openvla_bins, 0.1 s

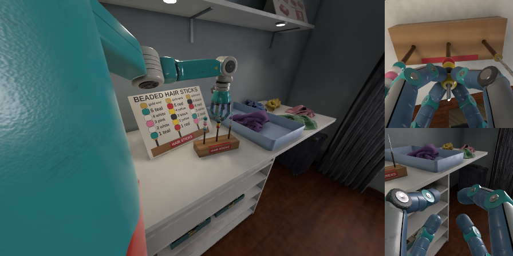R 223 223 134, 44 -42 80, 64 76 5, 30, tips 0 -22 123, 22 0 123, 0 21 123, -22 0 123. L 123 -46 587, 0 88 48, 50 -41 76, 12, tips 0 12 123, 12 0 123, 0 -13 123, -13 0 123. Base. Head 58 28. Camera 406, 0 -88 -47

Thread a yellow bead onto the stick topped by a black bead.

128 128 128 128 128 128 59 128 128 128 128 128 128 128 128 128 128 128 128 128 128 128 128 128 128 0 128 130 129 131 127 130 127 126 129 125 127 130 128 128 128 128 128
